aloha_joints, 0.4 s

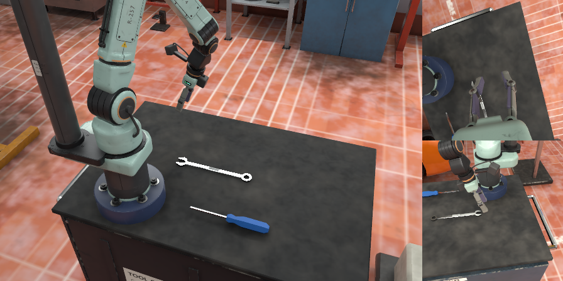R joints 14 18 -20 136 -29 32 -107, 243 -46 1079, 5 35 -94, 100 -4 4, 38. Camera -554 -418 1679, 72 27 -64, 34 -94 -1
[0.245, 0.320, -0.351, 2.379, -0.513, 0.562, -1.872, 0.41]

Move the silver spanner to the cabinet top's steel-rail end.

[0.652, 0.677, -0.486, 2.167, -0.795, 0.761, -2.230, 0.40]
